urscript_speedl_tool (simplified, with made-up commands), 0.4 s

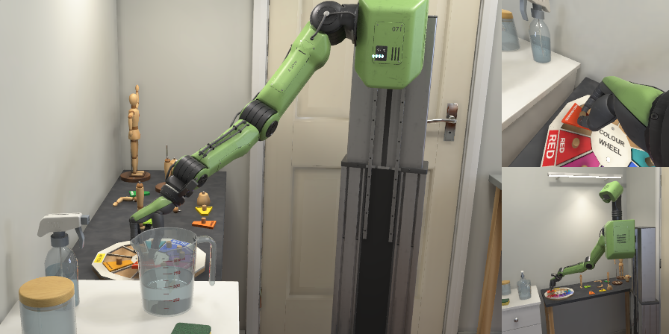R -236 587 1365, 1 94 -34, -99 -4 -16, 2, tips 16 35 124, 16 59 125, 7 45 63, -11 43 55. Base. Camera 651, 1 26 97, 100 -2 0

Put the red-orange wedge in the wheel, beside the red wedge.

speedl(in_tool([-0.010, -0.001, 0.027, 0.01, 0.00, 0.00]), a=5)
rq_move(255)
set_thumb([0.000, 0.000, 0.000])
set_index([0.000, 0.000, 0.000])
set_middle([0.000, 0.000, 0.000])
set_ring([0.000, 0.000, 0.000])
set_base([0.000, 0.000, 0.000])
